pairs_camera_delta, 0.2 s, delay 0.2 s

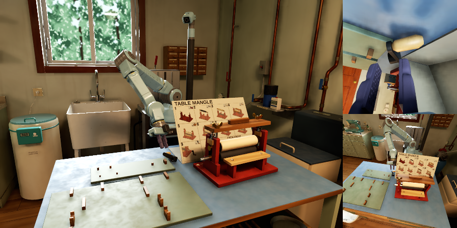R -28 153 1060, 30 91 -28, 54 8 84, 26. Base. Camera 454, 1 -97 -23

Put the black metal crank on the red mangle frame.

position x=+11 y=+18 z=-14 rotation rx=-1.7 ry=-1.2 rz=+0.6 grip=-8 | base forward=+0 left=+0 turn_left=+0.0
